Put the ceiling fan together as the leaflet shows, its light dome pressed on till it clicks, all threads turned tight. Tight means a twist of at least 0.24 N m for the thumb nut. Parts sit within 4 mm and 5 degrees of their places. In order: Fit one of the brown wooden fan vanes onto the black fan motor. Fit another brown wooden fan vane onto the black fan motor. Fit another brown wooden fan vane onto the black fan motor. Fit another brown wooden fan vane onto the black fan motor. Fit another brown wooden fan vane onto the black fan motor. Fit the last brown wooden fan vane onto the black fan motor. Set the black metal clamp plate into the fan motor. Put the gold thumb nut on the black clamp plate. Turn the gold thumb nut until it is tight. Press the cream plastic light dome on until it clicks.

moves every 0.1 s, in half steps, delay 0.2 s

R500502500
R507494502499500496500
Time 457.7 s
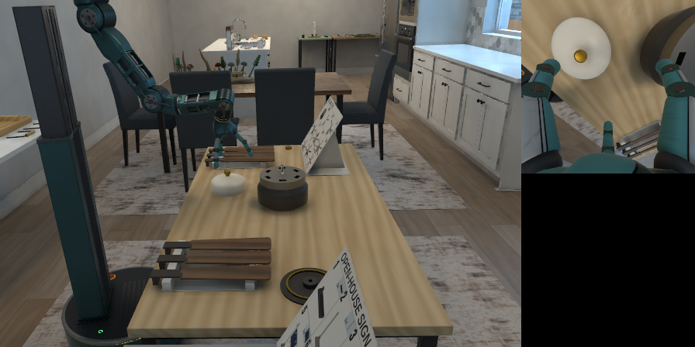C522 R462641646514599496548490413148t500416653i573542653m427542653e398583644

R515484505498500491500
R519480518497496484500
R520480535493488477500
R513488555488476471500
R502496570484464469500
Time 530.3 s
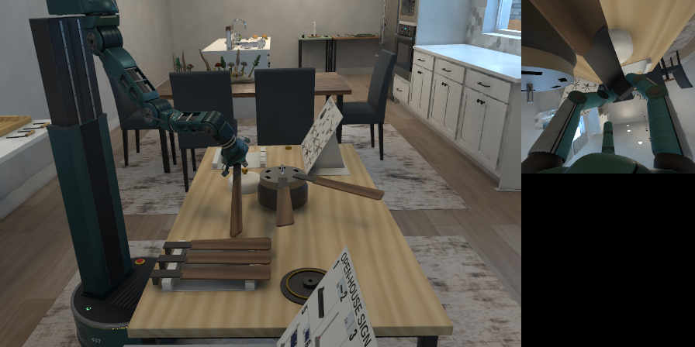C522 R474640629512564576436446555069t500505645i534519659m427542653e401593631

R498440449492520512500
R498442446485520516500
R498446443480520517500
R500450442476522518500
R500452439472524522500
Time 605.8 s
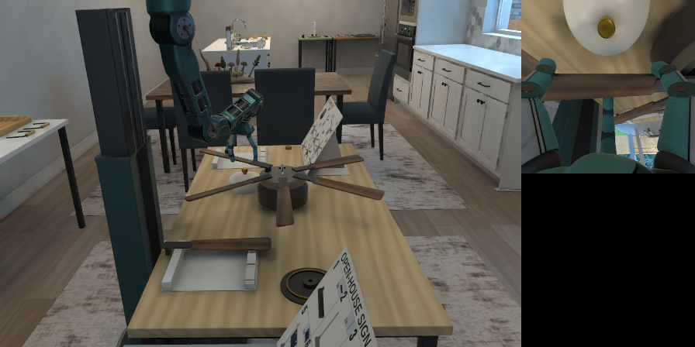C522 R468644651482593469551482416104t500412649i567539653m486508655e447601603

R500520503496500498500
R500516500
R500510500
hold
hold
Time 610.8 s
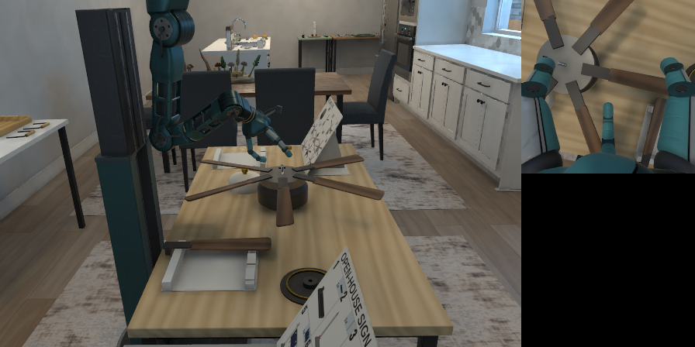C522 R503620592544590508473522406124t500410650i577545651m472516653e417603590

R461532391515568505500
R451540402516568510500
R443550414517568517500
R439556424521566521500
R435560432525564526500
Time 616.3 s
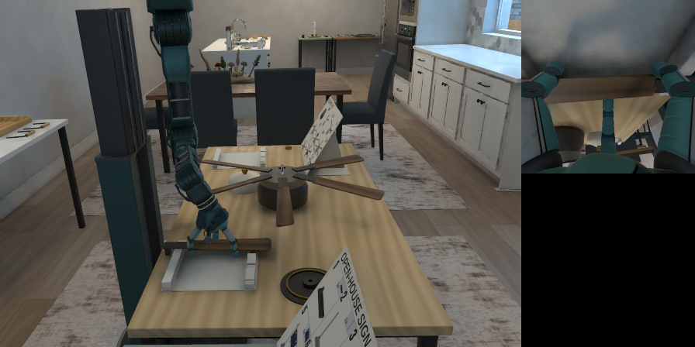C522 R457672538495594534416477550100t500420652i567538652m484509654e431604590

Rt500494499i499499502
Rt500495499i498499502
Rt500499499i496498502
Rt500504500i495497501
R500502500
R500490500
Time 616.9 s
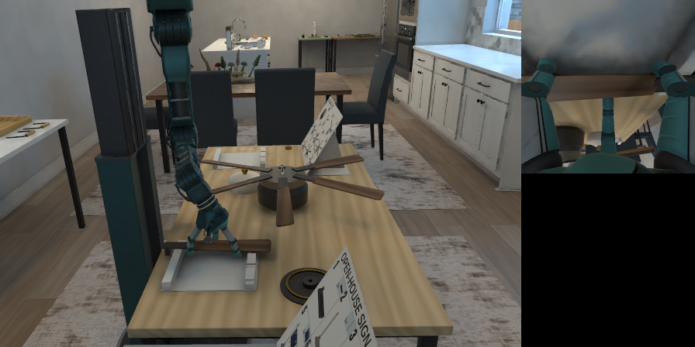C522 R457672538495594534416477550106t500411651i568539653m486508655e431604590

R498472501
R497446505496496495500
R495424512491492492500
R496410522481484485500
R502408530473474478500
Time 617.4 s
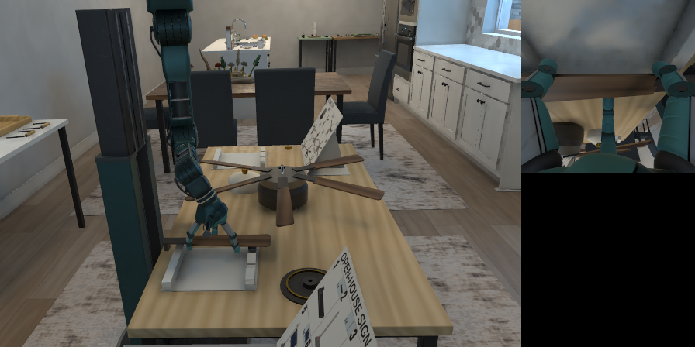C522 R457666538495594533416479549104t500413650i568539653m486508655e431604592

R522410534466464474500
R543414534464460471500
R567422534465456466500
R587430536470454465500
R602436541477452467500
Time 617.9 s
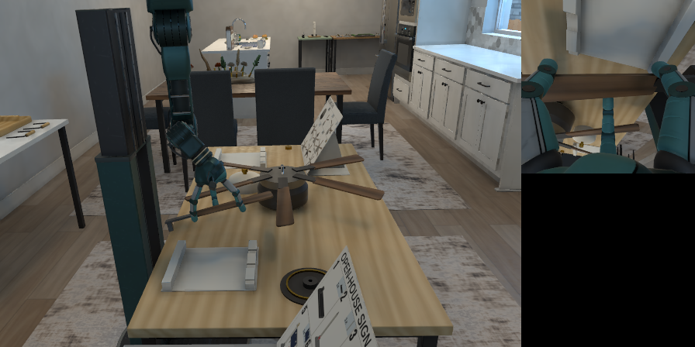C522 R461642545509599509404507528104t500413650i568539653m486508655e429601609

R609440548481450469500
R612446559486450472500
R610452568490452474500
R605458581492454478500
R596464594491454481500
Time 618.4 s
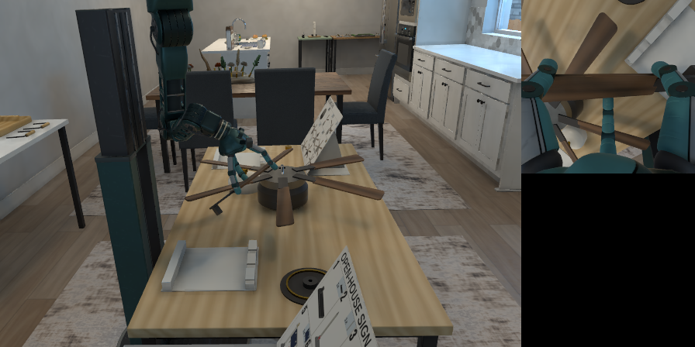C522 R488625556535593497408534482104t500413650i567539653m486508655e419600608

R582472609492458485500
R569482618496462490500
R551492628499464493500
R538500634500466497500
R526506639501468502500
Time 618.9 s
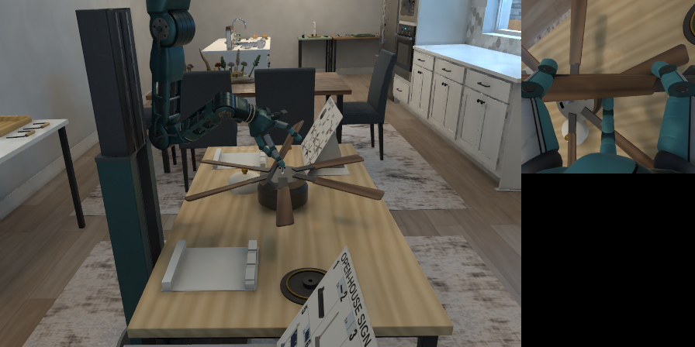C522 R511615582547588507428543446104t500413650i567539653m486508655e416602592

R519512640501470507500
R515518641499472514500
R510524642497472518500
R509526644495472525500
R506528644494474532500
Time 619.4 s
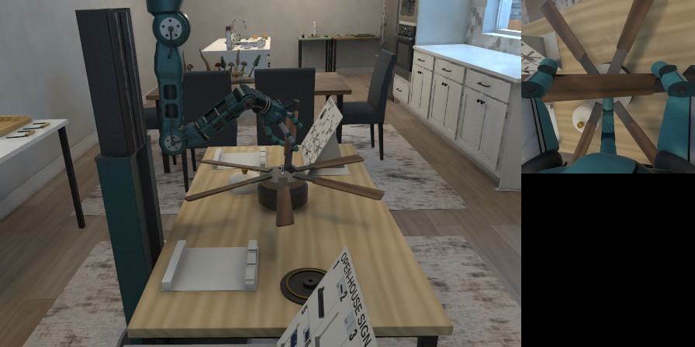C522 R517616614542589518443541429104t500413650i567539653m486508655e427604584

R502530642490480538500
R495534640489486542500
R488538632487492546500
R482542619487496546500
R480546592488498537500
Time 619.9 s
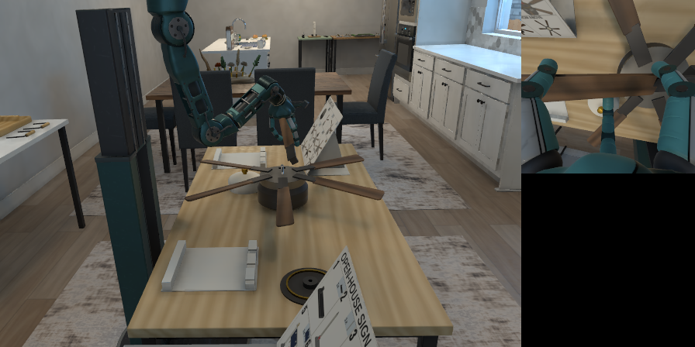C522 R517624654508598517452519414104t500413650i567539653m486508655e453601598

R483546565489500530500
R489538539493502519500
R493526522498502510500
R497516508
R498508504500500503500
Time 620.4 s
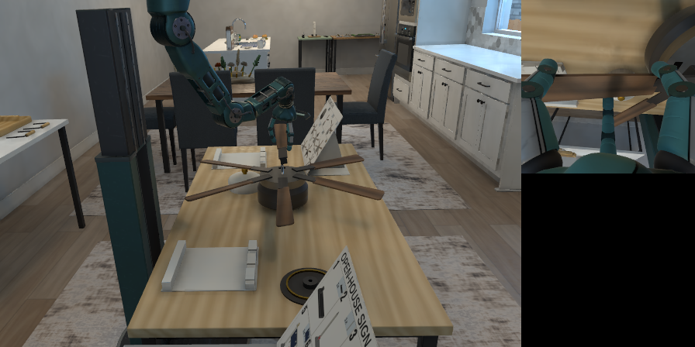C522 R512635676477597506451494413104t500413650i567539653m486508655e467591615

R501504502500500500500
R501502502
hold
hold
hold
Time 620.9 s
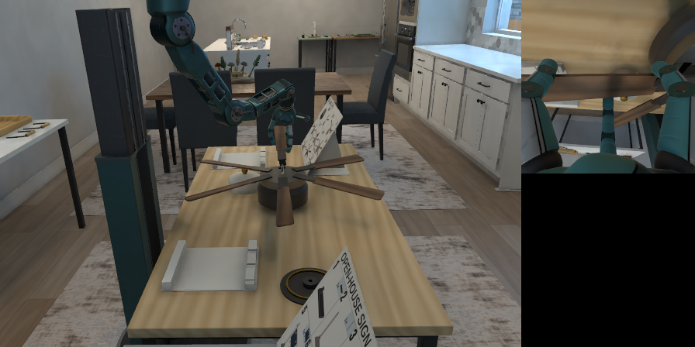C522 R511637677476597506451493413104t500413650i567539653m486508655e468591616

R502506499500502503500
R503512500500504506500
R503514500
R503512500
R500510500
R497508500
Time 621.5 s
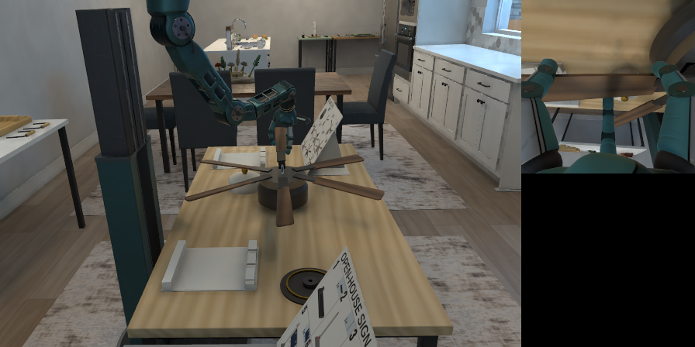C522 R511639677473596506450491414104t500413650i567539653m486508655e468590616

R497508500
R500508500498500501500
R501512502497500505500
R505516503494500511500
R507520505492500512500
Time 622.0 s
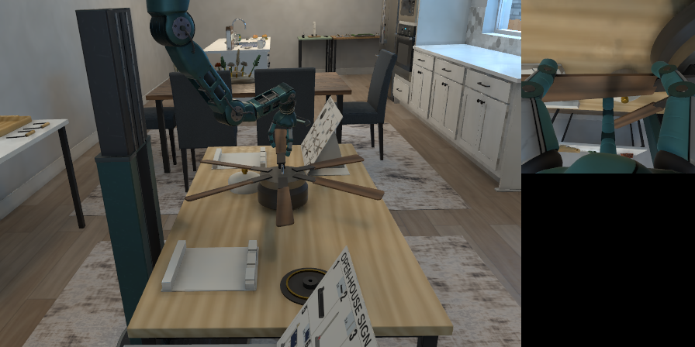C522 R511641677473596506450491414104t500413650i567539653m486508655e468590616

R507520505492500512500
R504512502
hold
hold
hold
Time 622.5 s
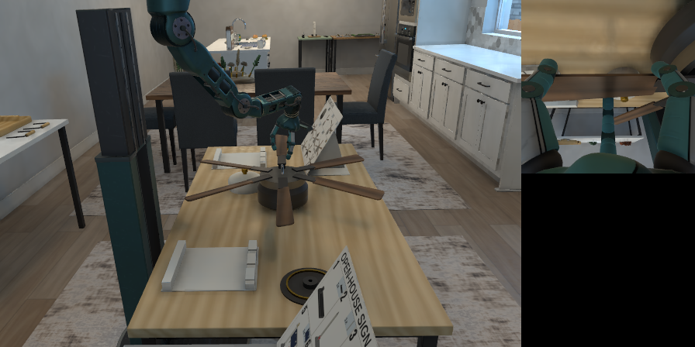C522 R512644678464593500451481415104t500413650i567539653m486508655e474585620

hold
R501512502498498501500
R503520503497498503500
R501520502
R501516502498500501500
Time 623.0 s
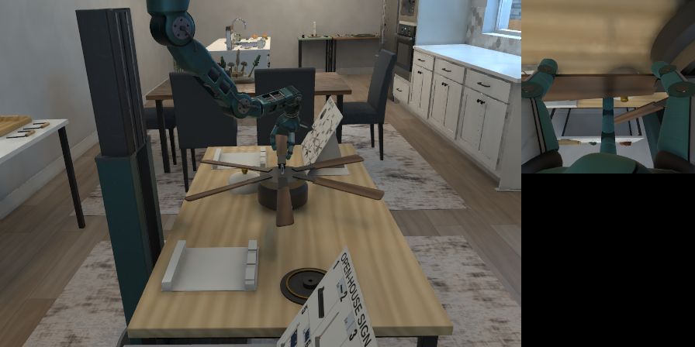C522 R512645678464593500452481414104t500413650i567539653m486508655e474585620

hold
hold
hold
R500508500499500498500
R500514500
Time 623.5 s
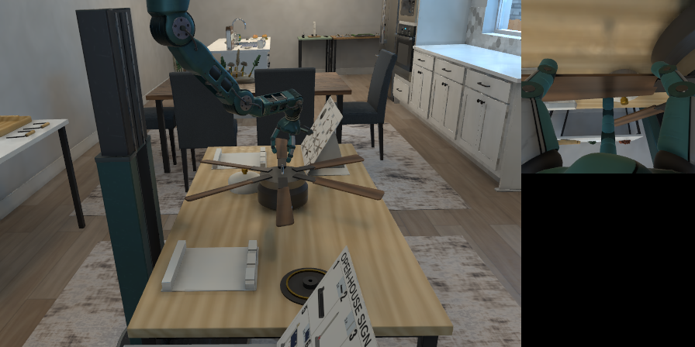C522 R512648678463593498452479415104t500413650i567539653m486508655e476583622

R500514503
R501512502
hold
hold
R500502500
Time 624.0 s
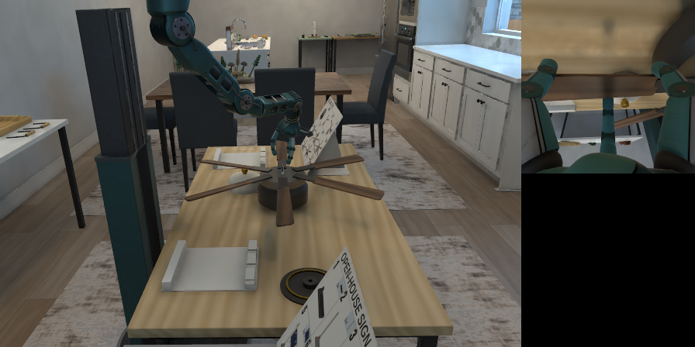C522 R512650678463593497452478415103t500413650i567539653m486508655e476582623

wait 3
Rt500497500i507504498m492505499
Rt500500502i508504498
Rt500502503i508505498m492505499
R500504500t500496499i506504498m489507500
Rt500490495i503502499m493504501
Rt500483490m497502501
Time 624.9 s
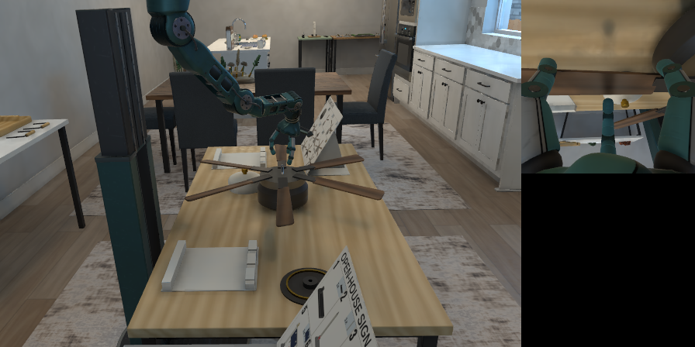C522 R512650678463593497452479415115t500412652i574543651m479512654e476582622

Rt500492495
Rt500503501m500500499
Rt500509505
Rt500509505m499501498
Rt500506503
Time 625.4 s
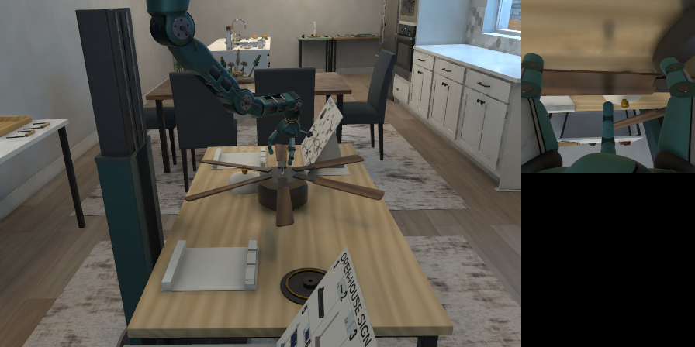C522 R512650678463593497452479415130t500400645i577544650m473516654e476582622

hold
R503500500t500502501
R511488501t500501500
R521474500499500498500
R537458491499502496500
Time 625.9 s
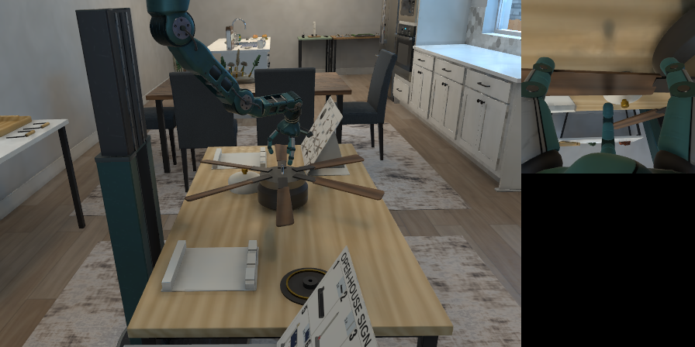C522 R512650678463593497452479415124t500410650i577544650m472516653e476582622

R551448474501506492500
R560448445504512483500
R558456417504516478500
R554462397505520472500
R549466386505522469500
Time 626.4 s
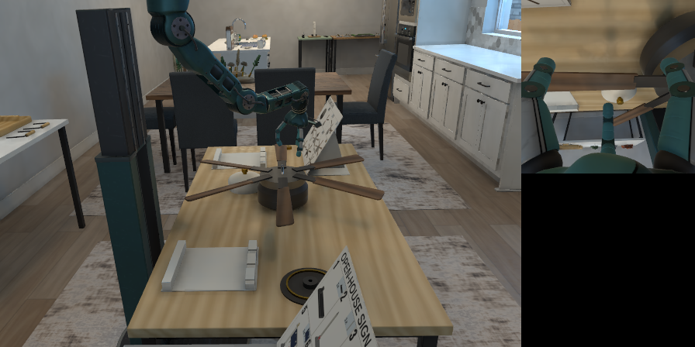C522 R521640675468595499449481416124t500411650i577544650m472516653e478583619

R544468380505524466500
R539468378504524465500
R535470379505524464500
R531470377504524462500
R530468376502524463500
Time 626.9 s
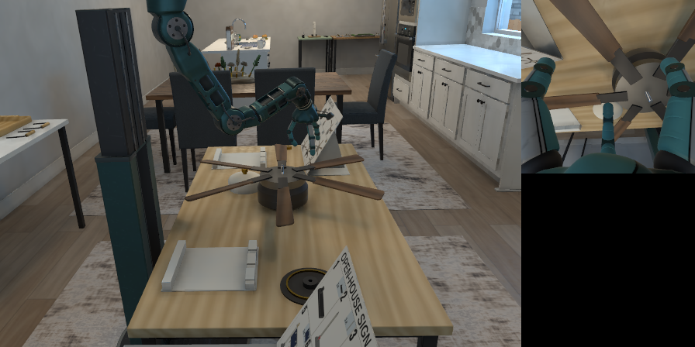C522 R536629644499600508430505429124t500411650i577544650m472516653e467595601

R527466376502526463500
R525466377502526463500
R524466378501528465500
R522464380501528465500
R521464381500528463500
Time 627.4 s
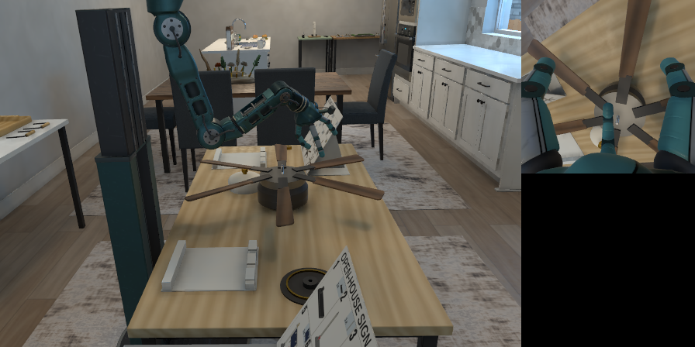C522 R544620611534594508422533447124t500411650i577544650m472516653e453602588

R520466387501528465500
R518468396501528467500
R514472416500524473500
R510478435500518479500
R506488458498512486500
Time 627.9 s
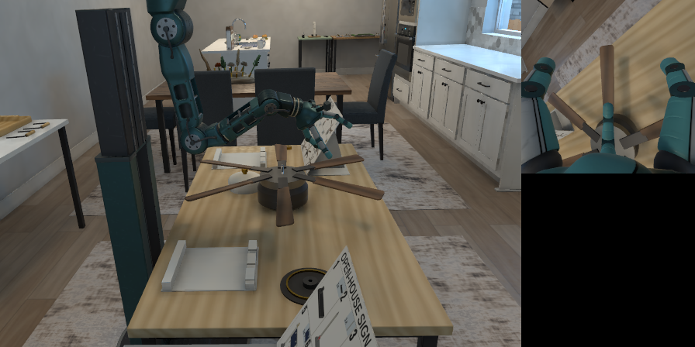C522 R550610583560580499425556466124t500411650i577544650m472516653e442604584

R503498479499506493500
R502502493
hold
hold
hold
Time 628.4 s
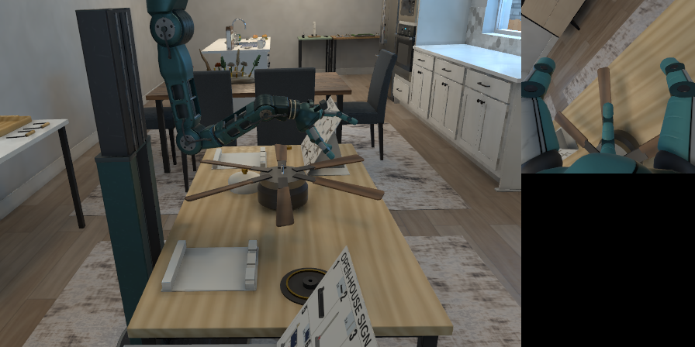C522 R552605571570571491430566474124t500411650i577544650m472516653e440604583

R500506500
R500518500e502516499
R500534500e503534500
R500548500e500544500
R500554500e498542501
R500554500e497542500
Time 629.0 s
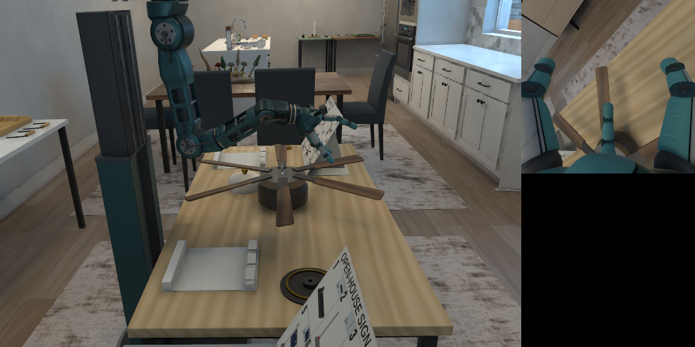C522 R552610571570571491430566474124t500411650i577544650m472516653e440607583

R500548500e500542500
R500542500e503542500
R500542500e503542500
R500540500e504542499
R500534500e507542499
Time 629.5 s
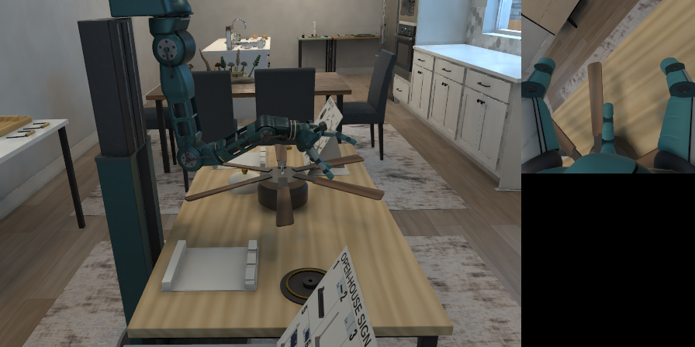C522 R552623571570571491430566474124t500411650i577544650m472516653e439618584

R500518500e509530498
hold
hold
hold
hold
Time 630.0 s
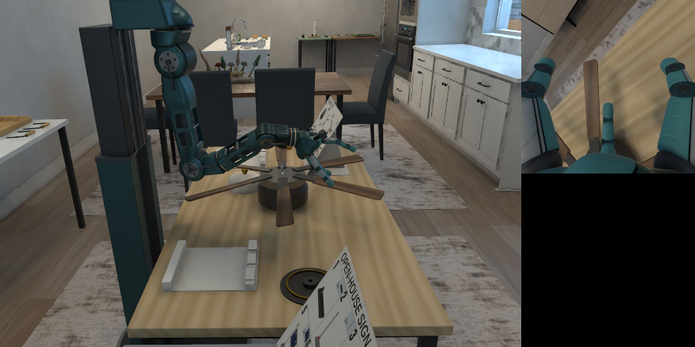C522 R552628571570571491430566474124t500411650i577544650m472516653e440627583

R500490497t500505502i494497502m498501500
R501476492500502500500t500518502i490494502
R493472471502510499500t500522502i486492502m498501500
R482482446503516500500t500518501i488493501
R474500419503524500500t500513500i490494500
R468518400503530500500t500510500i490494500
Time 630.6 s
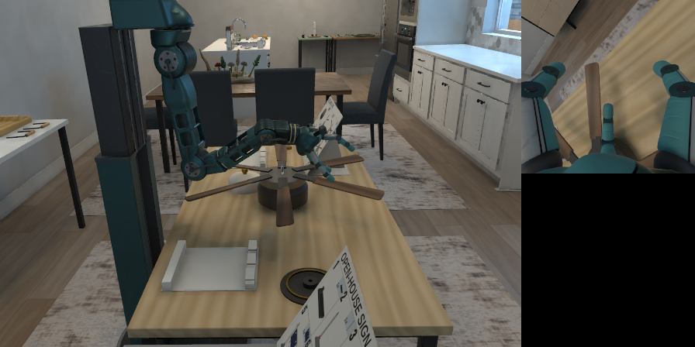C522 R552623568570571489429567477106t500427653i567539652m470517653e442626583

R464538388504534502500t500510500i490494500
R461554383505534503500t500511500i490494500
R463564381507534508500t500510500i490494500
R464568383508532512500t500511500i490494500
R468570382513530521500t500512500i490494500
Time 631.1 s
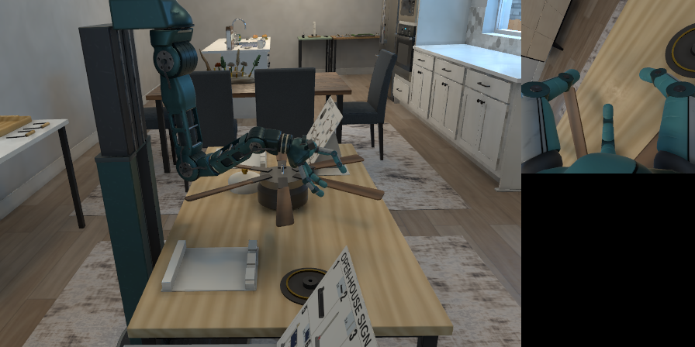C522 R543629542565572475425566498082t500446653i551529653m470517653e438627582

R471574382519528531500t500512500i490494500
R474574388527524540500t500506500i490494500
R477574395531520545500i499499500m501499500
R479568409532518546500t500507498i493496498m508495497
R481564426533514543500t500502500i498499500m499500500
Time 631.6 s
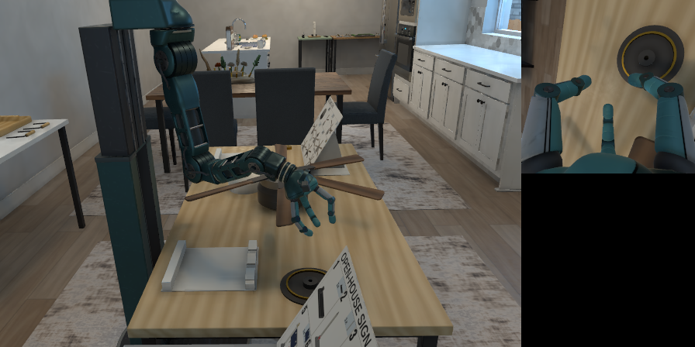C522 R534648512540588474416546527059t500463653i536521653m470517653e447625573

R484556448527510534500t500504499i495497499m502499499
R485552465521508527500t500498501i499499501m496502502
R490542479513506518500m497502501
R495528488506502510500
R499516496t500499500
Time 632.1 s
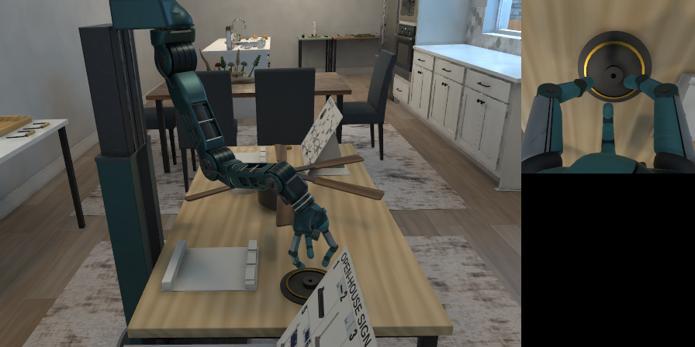C522 R528664495505600497411506545051t500467652i531518652m472516652e464614552

R500510500501500502500
hold
hold
hold
hold
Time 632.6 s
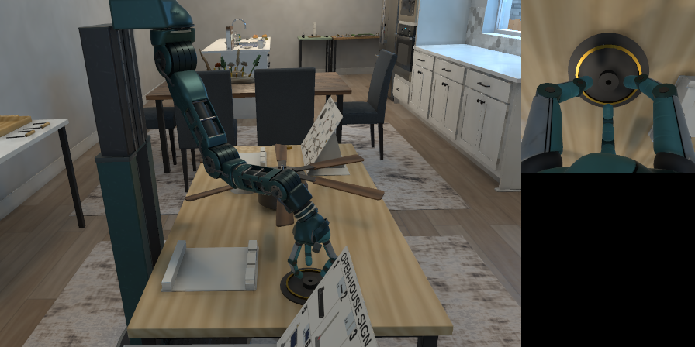C522 R527668493500600500411500546054t500465653i531518653m469518653e466611549

hold
R500518500
R500534500498500501500
R500542500
R500540500
R500530500
R500518500
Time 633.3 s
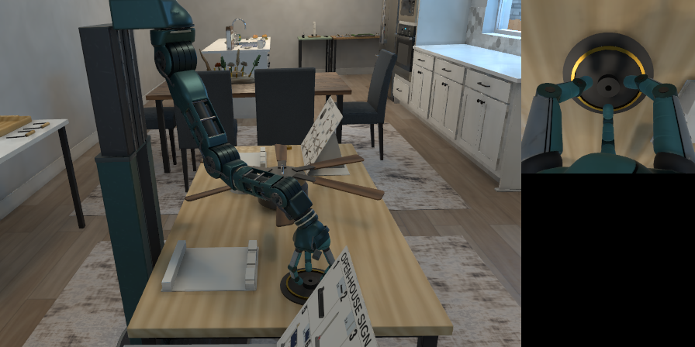C522 R527674493499600500411500546054t500465653i531518653m469518653e466611549

hold
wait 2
Rt500505500i495497500m505497500
hold
Rt500505500i495497500m505497500
Rt500505500i495497500m505497500
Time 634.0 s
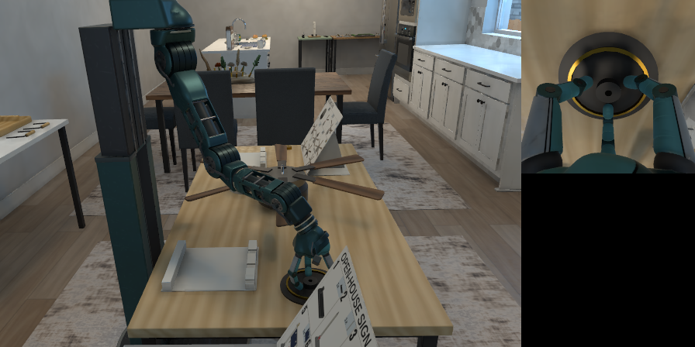C522 R527677493500600500411500546054t500465653i531518653m469518653e466611549

Rt500505500i495497500m505497500
Rt500505500i495497500m505497500
Rt500505500i495497500m501500500
Rt500501499i498499499m503498499
Rt500509496i488493494m513493494
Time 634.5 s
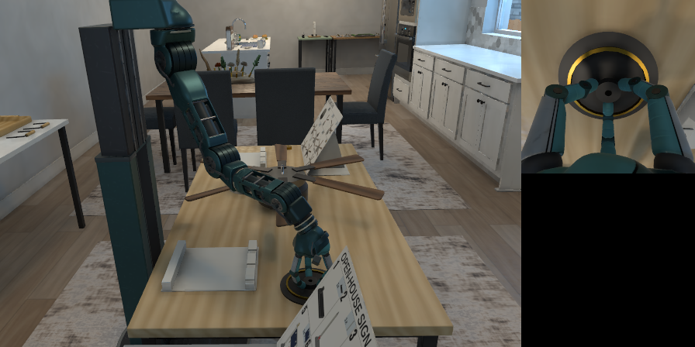C522 R527677494500600500411500546035t500474653i523513653m477513653e466611549

Rt500515493i480489489m521488489
Rt500516493m521488489
Rt500515494
Rt500514494i480489490
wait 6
R499484498
R500462500499500498500
R501432502495500494500t500515494i479488489m521488490
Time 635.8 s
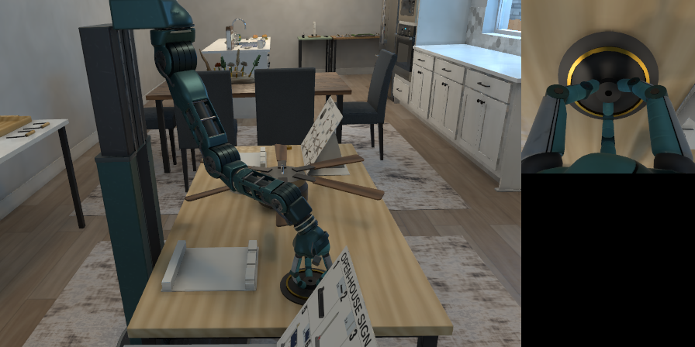C522 R527677493500600500411500546032t500476652i521512652m479512652e466611549

R502410509489498488500t500514494i480489490m519489490
R501392520480494477500t500516493i478487488m522488489
R499386533474492470500t500519491i474485485m526486485
R496380544466490461500t500520490i473485483m527485484
R495376549459488456500
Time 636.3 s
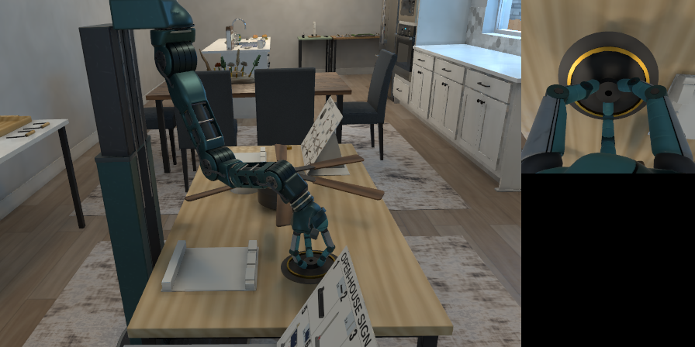C522 R527659495509599492411512544032t500476652i521512652m479512652e461616555

R494384551460488458500
R494396545464490462500
R496418535472492468500
R497438527478494474500
R498462515486498483500
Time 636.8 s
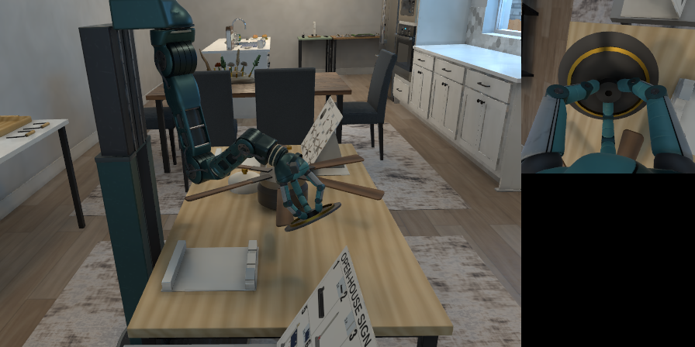C522 R527630505541585466418551527031t500477651i521512652m479512652e446625571

R499482508492498491500
R500494503
hold
hold
hold
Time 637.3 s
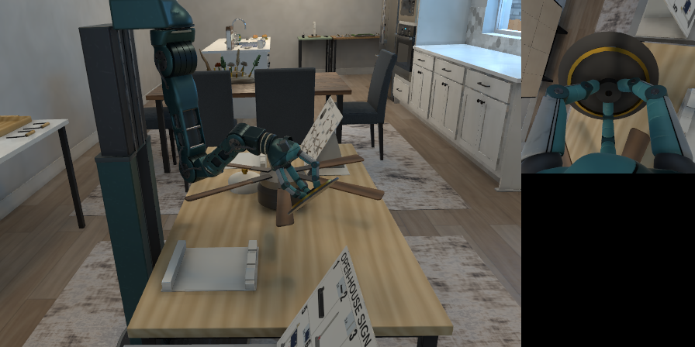C522 R527618510555571456427566515031t500477651i521512652m479512652e441626576

B500500498
B498500493
B495500485
B493500475
R496500498 B491500466
B488500458
